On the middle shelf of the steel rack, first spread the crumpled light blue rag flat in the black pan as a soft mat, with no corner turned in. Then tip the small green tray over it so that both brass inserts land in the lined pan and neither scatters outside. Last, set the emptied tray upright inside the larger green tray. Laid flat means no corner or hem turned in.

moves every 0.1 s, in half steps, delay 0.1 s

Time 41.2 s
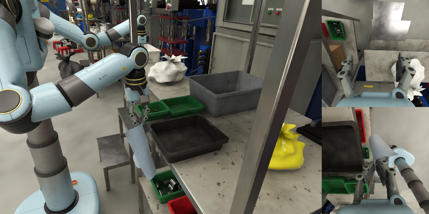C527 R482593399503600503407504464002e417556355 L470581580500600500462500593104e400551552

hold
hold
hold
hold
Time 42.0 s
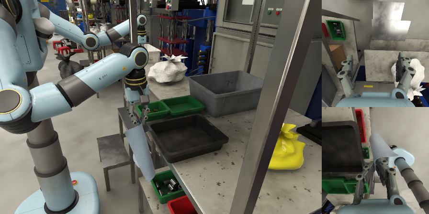C527 R482593399503600503407504464002e417556355 L470581580500600500462500593104e400551552

hold
hold
hold
hold
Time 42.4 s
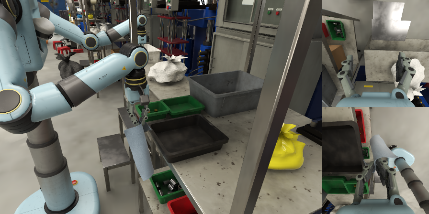C527 R482593399503600503407504464002e417556355 L470581580500600500462500593104e400551552

hold
hold
hold
hold
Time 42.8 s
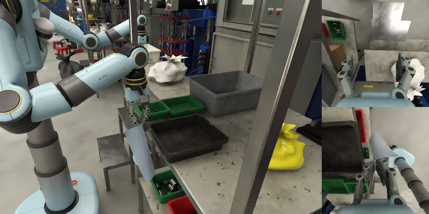C527 R482593399503600503407504464002e417556355 L470581580500600500462500593104e400551552

hold
hold
hold
hold
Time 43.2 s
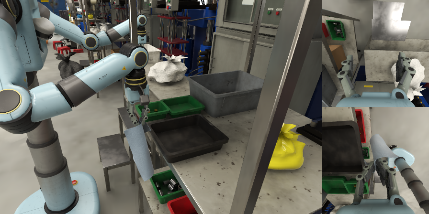C527 R482593399503600503407504464002e417556355 L470581580500600500462500593104e400551552

hold
hold
hold
hold
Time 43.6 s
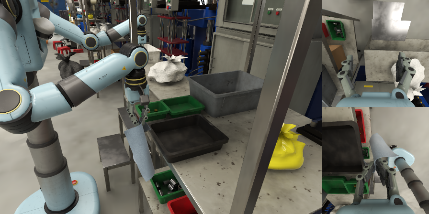C527 R482593399503600503407504464002e417556355 L470581580500600500462500593104e400551552

hold
hold
hold
hold
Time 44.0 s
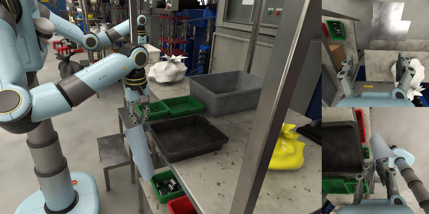C527 R482593399503600503407504464002e417556355 L470581580500600500462500593104e400551552

hold
hold
hold
R500498498497498492500
R498498496492494485500
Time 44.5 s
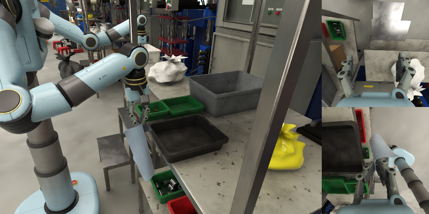C527 R482593399503600503407504464002e417556355 L470581580500600500462500593104e400551552

R495496495485488474500
R495492495480484464500
R493490495477482456500
R493488495476480452500
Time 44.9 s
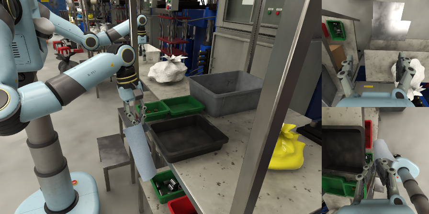C527 R482592398523597493413518454002e412554351 L470581580500600500462500593104e400551552

R493488495474480453500
R493486495474480453500
R493486495474480453500
R493486495476482452500
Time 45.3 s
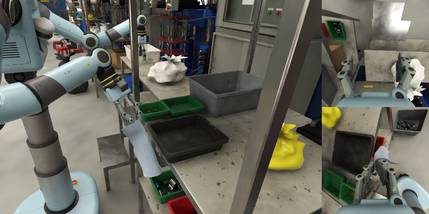C527 R481590397555582482429534438002e403552345 L470581580500600500462500593104e400551552

R494492501486486465500
R495498507500492482500
R500506516517498504500
R503514522531502521500
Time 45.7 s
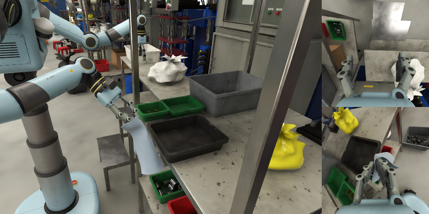C527 R479589398571568483442543430002e393554343 L470581580500600500462500593104e400551552

R503518526538504530500
R501518524540504531500
R501516526540504531500
R501516526538506532500
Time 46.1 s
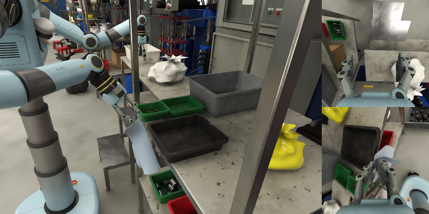C527 R480592402557582500432547443002e403539337 L470581580500600500462500593104e400551552

R501512524534506528500
R500510520529504523500
R502506514522502517500
R501504510515502510500
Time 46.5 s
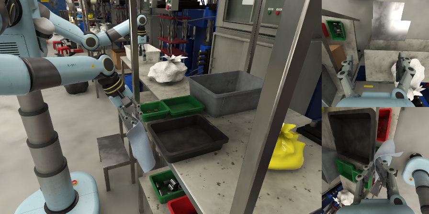C527 R480595407542589517422545456002e409528335 L470581580500600500462500593104e400551552

R500500504507502505500
hold
hold
hold
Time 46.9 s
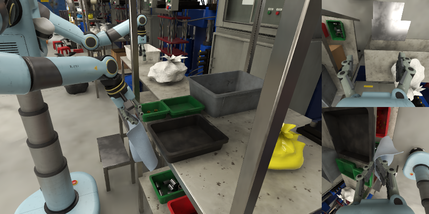C527 R481595408539590521420544459002e409527335 L470581580500600500462500593104e400551552

hold
hold
hold
hold
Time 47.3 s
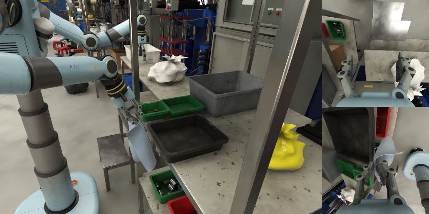C527 R481595408539590521420544459002e409527335 L470581580500600500462500593104e400551552

hold
hold
hold
hold
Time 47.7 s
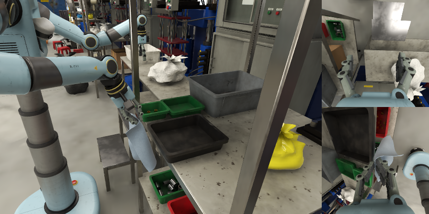C527 R481595408539590521420544459002e409527335 L470581580500600500462500593104e400551552

hold
hold
hold
hold
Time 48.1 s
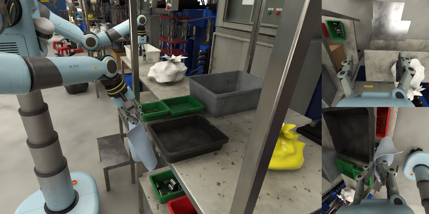C527 R481595408539590521420544459002e409527335 L470581580500600500462500593104e400551552

hold
hold
hold
hold
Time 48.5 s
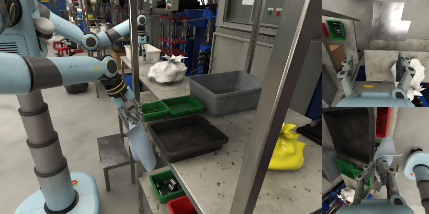C527 R481595408539590521420544459002e409527335 L470581580500600500462500593104e400551552

hold
hold
hold
hold
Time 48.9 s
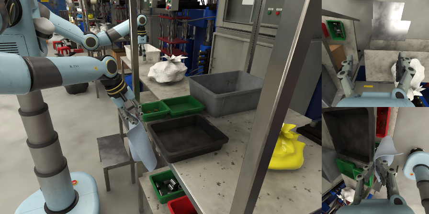C527 R481595408539590521420544459002e409527335 L470581580500600500462500593104e400551552

hold
hold
hold
hold
R496498498500506504500
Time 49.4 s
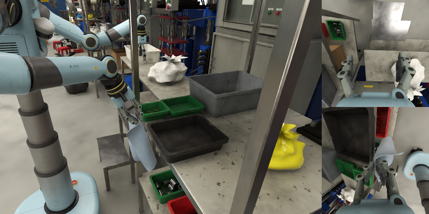C527 R481595408539590521420544459002e409527335 L470581580500600500462500593104e400551552

R493496493499516512500
R488494485497532523500
R483492480494544531500
R479490478492552537500
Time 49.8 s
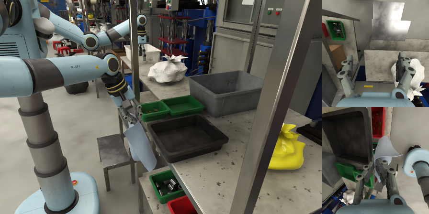C527 R479595406534593516413537468002e409532337 L470581580500600500462500593104e400551552

R477488477491556541500
R476488481495556543500
R475490489499554544500
R476492499508552547500
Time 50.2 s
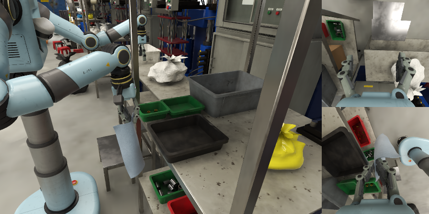C527 R475593402511599504401511501002e412549347 L470581580500600500462500593104e400551552

R477492507516550548500
R479492513522548548500
R480492515524548548500
R480490517526548547500
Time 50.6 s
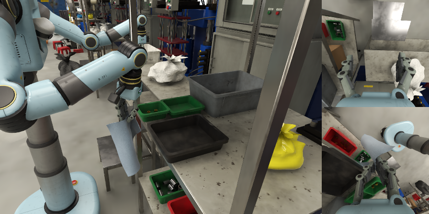C527 R471591403482597514409478534002e417553353 L470581580500600500462500593104e400551552

R480490518526546547500
R482490518528544545500
R482490518531542545500
R484490520537540542500
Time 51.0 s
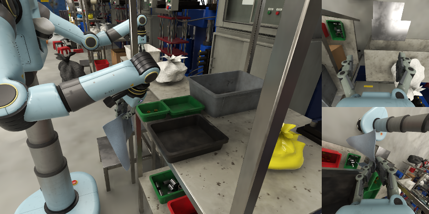C527 R467589407461583540436444553002e417552352 L470581580500600500462500593104e400551552

R486490522545536541500
R486492522551532536500
R488492522554528534500
R490492519550526530500
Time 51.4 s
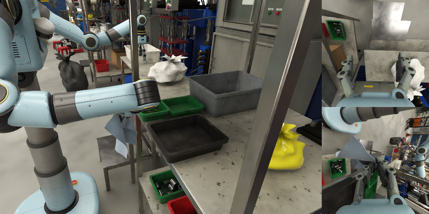C527 R464587411456554572470416544002e413551349 L470581580500600500462500593104e400551552

R492492517543522525500
R493494513530516519500
R495496507520508512500
R498496502509504505500
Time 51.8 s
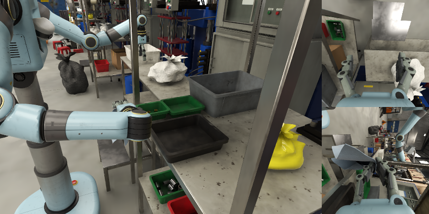C527 R463586414462522590491402520002e408556350 L470581580500600500462500593104e400551552

hold
hold
R498500500
hold
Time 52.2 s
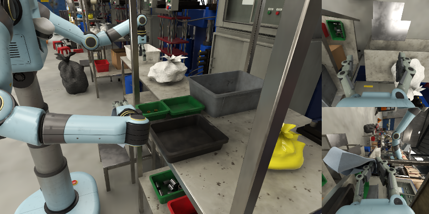C527 R463586415463518591493402516002e408556350 L470581580500600500462500593104e400551552

hold
hold
R498500502
hold
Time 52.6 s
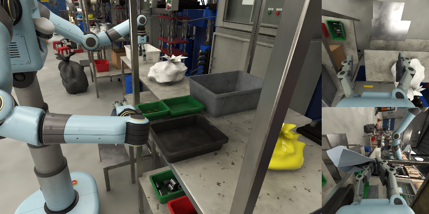C527 R463586415463518591493402516002e408556350 L470581580500600500462500593104e400551552

hold
hold
hold
hold
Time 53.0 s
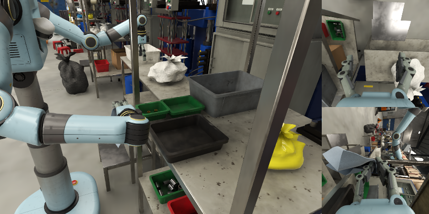C527 R463586415463518591493402516002e408557350 L470581580500600500462500593104e400551552

hold
hold
hold
hold
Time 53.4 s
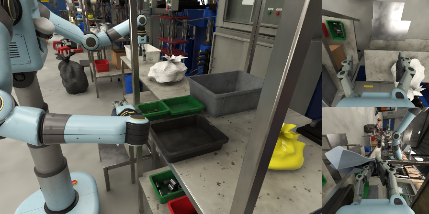C527 R463586415463518591493402516002e408557350 L470581580500600500462500593104e400551552

hold
hold
hold
hold
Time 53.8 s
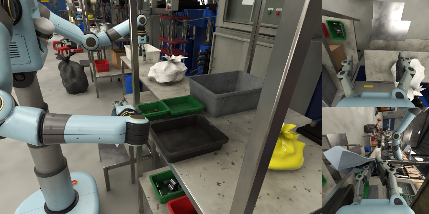C527 R463586415463518591493402516002e408557350 L470581580500600500462500593104e400551552

hold
hold
hold
hold
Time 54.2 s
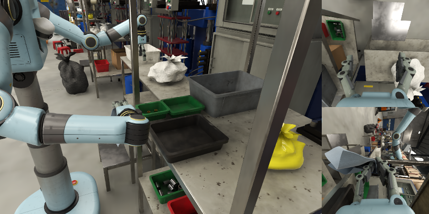C527 R463586415463518591493402516002e408557350 L470581580500600500462500593104e400551552

hold
hold
hold
hold
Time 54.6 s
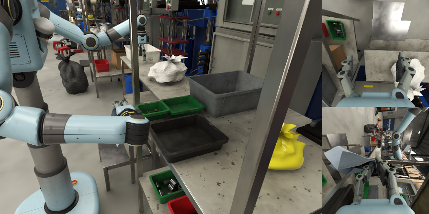C527 R463586415463518591493402516002e408557350 L470581580500600500462500593104e400551552

hold
hold
hold
hold
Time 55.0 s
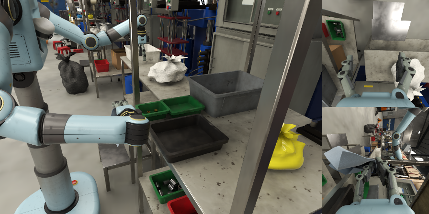C527 R463586415463518591493402516002e408557350 L470581580500600500462500593104e400551552

hold
R500500498494496497500
R501502494485492492500
R505504487470486483500
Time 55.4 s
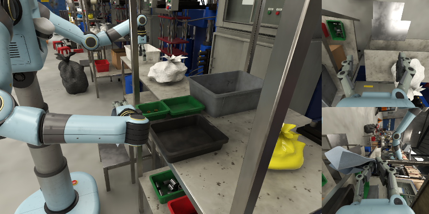C527 R463586415463519591493402517002e408556350 L470581580500600500462500593104e400551552

R506506483459480475500
R508506481450476470500
R510506479448474468500
R512506478450472466500
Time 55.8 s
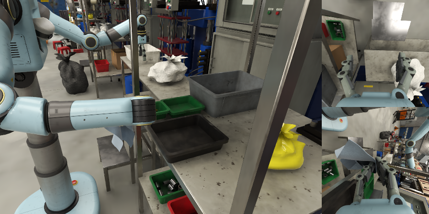C527 R464587412457547577475412539002e412552349 L470581580500600500462500593104e400551552

R512508478455470463500
R510508481463466462500
R510508481469462461500
R510506483475458461500
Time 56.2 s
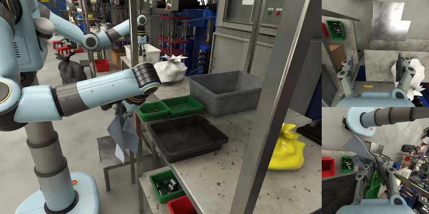C527 R466589408459577548445437555002e416551350 L470581580500600500462500593104e400551552

R510506483477456460500
R508506485477456460500
R510508485477456460500
R510508485479456460500
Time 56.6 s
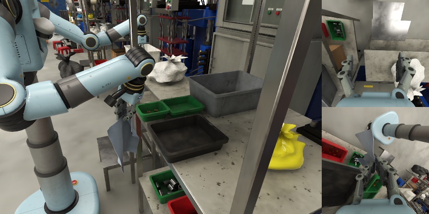C527 R468590404472593523417465543002e417552352 L470581580500600500462500593104e400551552

R510506487479456462500
R511504489484458464500
R513504494490458465500
R514506498494458468500
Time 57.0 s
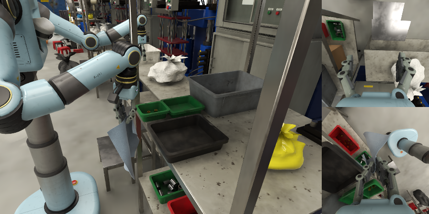C527 R471592401494600504402493517002e414552350 L470581580500600500462500593104e400551552

R514506502499458472500
R515506504503458473500
R513506505503460475500
R513504505503464477500
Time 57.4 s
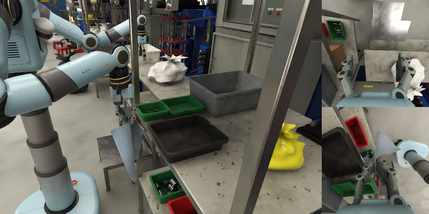C527 R474593401514599503402514488002e410545343 L470581580500600500462500593104e400551552

R511504505504468481500
R507502505503476488500
R502502504503486492500
R502500502502494496500
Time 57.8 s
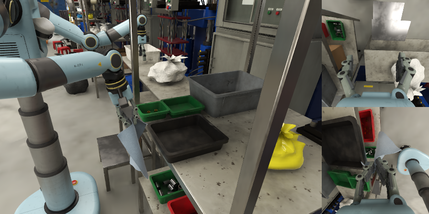C527 R476594402525596509409527467002e410531337 L470581580500600500462500593104e400551552

hold
hold
hold
hold
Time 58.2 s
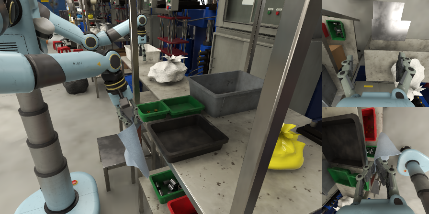C527 R476594402527596510411529465002e410528336 L470581580500600500462500593104e400551552

hold
hold
R500498498
hold
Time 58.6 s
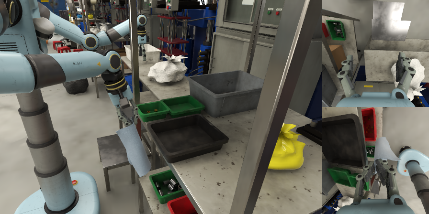C527 R476595402527596510411529465002e410528336 L470581580500600500462500593104e400551552

hold
hold
hold
hold
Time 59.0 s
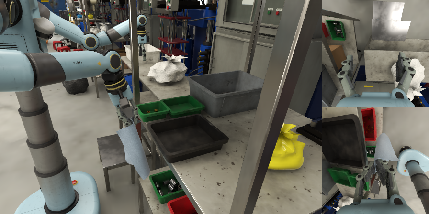C527 R476594402527596510411529465002e411526336 L470581580500600500462500593104e400551552

hold
hold
hold
hold
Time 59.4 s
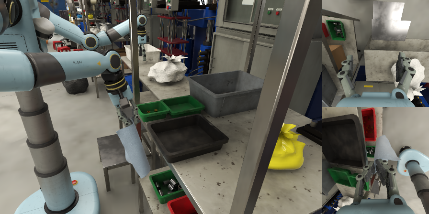C527 R476594402527596510411529465002e411526336 L470581580500600500462500593104e400551552

hold
hold
hold
hold
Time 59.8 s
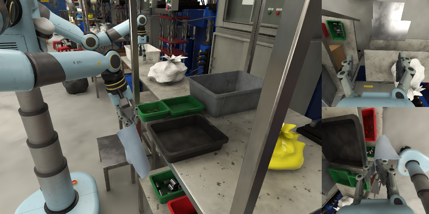C527 R476594402527596510411529465002e411526336 L470581580500600500462500593104e400551552

hold
hold
hold
hold
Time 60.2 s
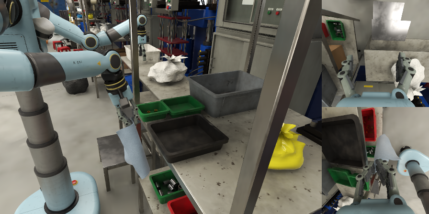C527 R476594402527596510411529465002e411526336 L470581580500600500462500593104e400551552

hold
hold
hold
hold
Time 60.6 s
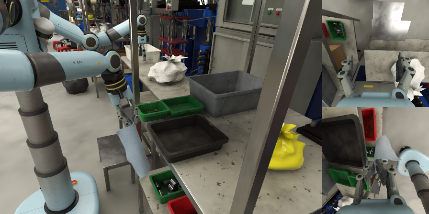C527 R476594402527596510411529465002e411526336 L470581580500600500462500593104e400551552

hold
hold
hold
hold
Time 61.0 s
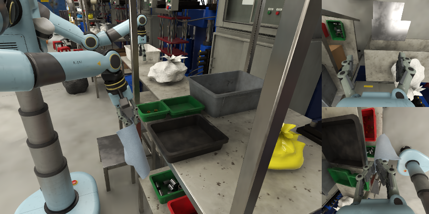C527 R476594402527596510411529465002e411526336 L470581580500600500462500593104e400551552

hold
hold
hold
hold
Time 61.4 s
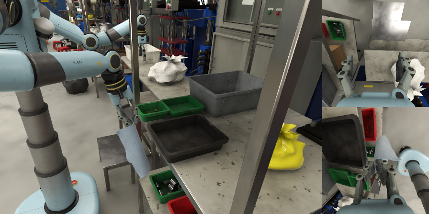C527 R476594402527596510411529465002e411526336 L470581580500600500462500593104e400551552

hold
hold
hold
hold
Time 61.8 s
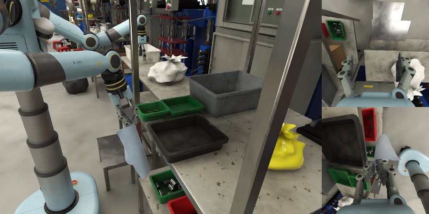C527 R476594402527596510411529465002e411526336 L470581580500600500462500593104e400551552

hold
hold
hold
hold
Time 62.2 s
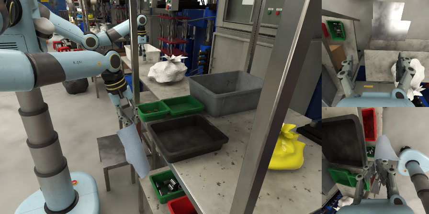C527 R476594402527596510411529465002e411526336 L470581580500600500462500593104e400551552

R503500506500498502500
R506502515501496506500
R512508531502492514500
R515512543504488518500
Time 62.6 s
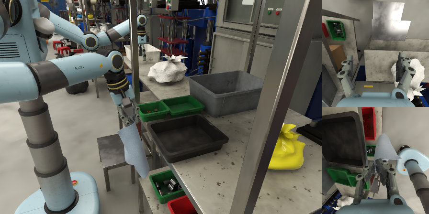C527 R477595404523597511411526463002e410535338 L470581580500600500462500593104e400551552

R522516552506484519500
R528520553508484517500
R534522550510486513500
R541522541509488507500
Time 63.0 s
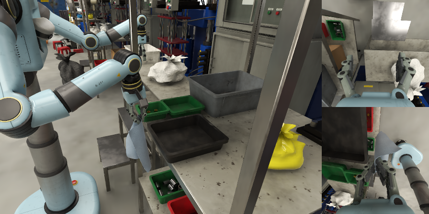C527 R482598414509598518412516455002e413562358 L470581580500600500462500593104e400551552

R548520535510492501500
R554518530510498497500
R555516526507504495500
R559514523505506491500
